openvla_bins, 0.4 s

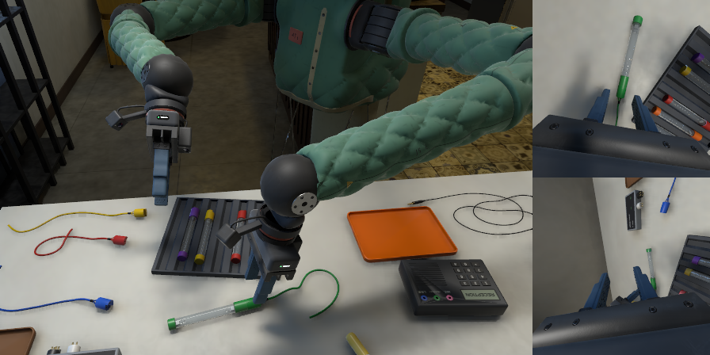R -168 26 624, 2 95 -32, -20 31 93, 42. L -17 180 659, -25 81 53, -30 -58 75, 40. Camera 1457, 1 -79 -61

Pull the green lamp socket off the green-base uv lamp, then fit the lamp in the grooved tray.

130 138 117 119 133 128 98 129 128 128 128 128 128 93
